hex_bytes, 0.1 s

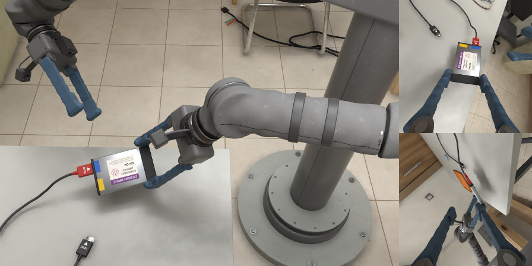R -225 653 541, 52 30 -80, 30 82 49, 50. L -95 720 460, -62 78 8, -27 -31 91, 74. Camera 800, 1 80 59, 100 -1 0

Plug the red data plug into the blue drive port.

8008008008008008009817D67E786688B81989E7B6
